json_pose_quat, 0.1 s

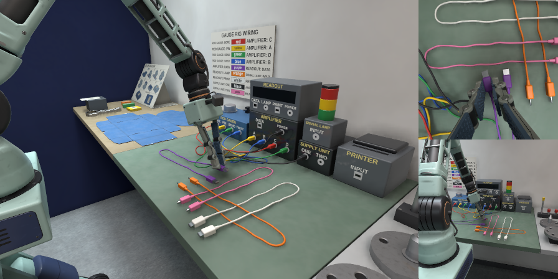R 520 -22 51, 8 -32 -94, -97 -25 0, 15. Base. Camera 131 -537 355, 54 77 -35, 81 -58 -3
{"arm": {"position": [0.520, -0.022, 0.051], "rotation": [0.105, 0.778, -0.605, 0.131], "gripper": 0.015}, "base": [0.000, 0.000, 0.000]}

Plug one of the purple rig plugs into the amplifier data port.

{"arm": {"position": [0.521, -0.022, 0.060], "gripper": 0.000}}
